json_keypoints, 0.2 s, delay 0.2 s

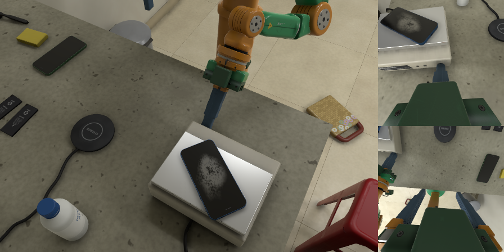R 375 -63 225, 0 0 -100, 0 -100 0, 80. L 461 167 35, 66 0 -75, 0 -100 -1, 0. Camera 770 319 572, -45 -29 -84, -51 86 -2
{"right": {"points": [374.9, -62.5, 344.6, 374.9, -12.5, 224.6, 374.8, -112.5, 224.6]}, "left": {"points": [381.3, 166.1, 124.6, 460.8, 156.7, 34.8, 460.8, 176.7, 34.9]}}

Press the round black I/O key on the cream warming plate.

{"right": {"points": [374.0, -62.7, 344.7, 374.1, -12.6, 224.7, 374.1, -112.6, 224.7]}, "left": {"points": [387.3, 165.7, 125.5, 467.3, 156.4, 36.0, 467.3, 176.4, 36.1]}}
